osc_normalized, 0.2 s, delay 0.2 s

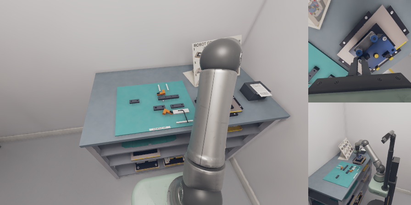R 516 -318 98, 0 0 -100, -65 -76 0, 9. Base. Head -9 49. Camera 10 138 660, 65 -10 -75, -15 -99 0

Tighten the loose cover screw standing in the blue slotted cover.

[0.000, -0.002, -0.001, -0.003, -0.005, -0.705, 1.00, 0.000, 0.000, 0.000, 0.000, 0.000]
